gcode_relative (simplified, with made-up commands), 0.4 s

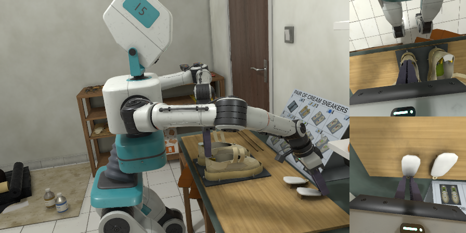R 656 -306 38, 41 -5 -91, 12 99 0, 13. L 305 -65 129, 0 0 -100, -1 100 0, 2. Base. Camera 83 -1161 635, 9 95 -29, 99 -12 -10

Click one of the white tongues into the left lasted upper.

T1 G91 G1 X-13.5 Y25.7 Z42.6 A-0.1 B0.3 C0.3 S6.7
T2 G91 G1 X11.8 Y33.2 Z34.8 A0.0 B0.0 C8.7 S6.0
